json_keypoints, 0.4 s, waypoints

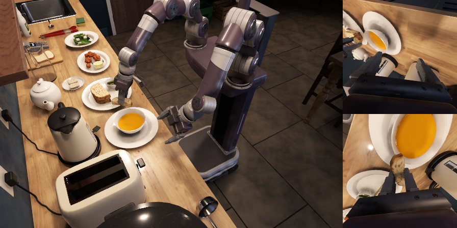R 575 -14 1023, 27 -1 -96, 63 75 17, 26. L 495 270 1059, 44 -42 -79, 15 90 -40, 94. Camera 748 788 1762, -33 -60 -73, -88 48 0
{"right": {"points": [542.5, -13.2, 1138.4, 560.5, -31.6, 1018.9, 589.9, 3.3, 1026.9]}, "left": {"points": [441.8, 320.6, 1153.4, 503.7, 321.3, 1035.9, 486.6, 218.3, 1081.6]}}

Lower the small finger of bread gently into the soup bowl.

{"right": {"points": [545.7, 53.0, 1134.6, 567.3, 39.9, 1015.1, 587.4, 80.4, 1023.1]}, "left": {"points": [441.9, 321.0, 1153.4, 503.8, 321.7, 1035.9, 486.5, 218.7, 1081.4]}}
